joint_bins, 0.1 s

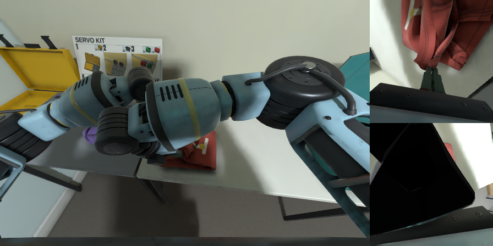R joints 132 -8 -99 96 89 -110 105, 417 24 63, 22 -48 -85, -11 -88 46, 2. L joints 111 28 -74 100 78 -71 -115, 565 17 66, 20 -46 -86, 11 89 -45, 4. Torso joints 276. Base. Head 0 49. Camera 231 0 424, 66 0 -75, 0 -100 0

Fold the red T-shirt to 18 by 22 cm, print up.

126 123 124 122 128 125 126 0 123 131 130 128 129 134 124 9 128 128 128 128 128 128
